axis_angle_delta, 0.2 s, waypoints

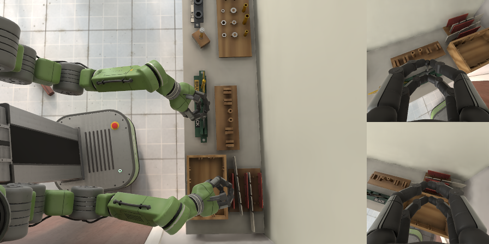R 613 -245 220, 66 11 -74, 17 -99 0, 0, tips 19 -7 146, 18 6 146, -18 7 146, -18 -6 146. L 582 25 149, 56 -36 -74, -53 -85 0, 5, tips 19 9 146, 18 -12 146, -18 -5 145, -18 5 145. Camera 495 -158 1261, 2 14 -99, 99 -14 0

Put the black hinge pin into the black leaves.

right position: 0.0 0.0 0.0; gripper: 0.0; thumb: 0.0 0.2 -0.2; index: 0.0 -0.4 -0.1; middle: 0.0 -0.4 -0.2; ring: 0.0 0.4 -0.1
left position: 0.0 0.0 -0.6; rotation: 0.90 -0.28 -0.32 0.4; gripper: 0.0; thumb: 0.0 -2.9 -1.8; index: 0.0 4.1 -2.9; middle: 0.0 3.7 -2.9; ring: 0.0 -3.8 -3.0
